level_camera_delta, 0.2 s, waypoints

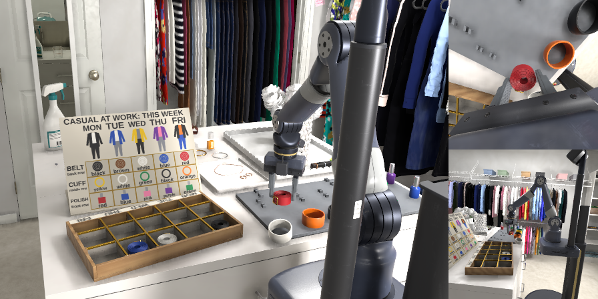R 188 589 1243, 1 100 0, 94 -1 -33, 54. Base. Camera 1592, 1 34 94, 100 -3 0

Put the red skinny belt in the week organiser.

R451500474499499500490 B500500500
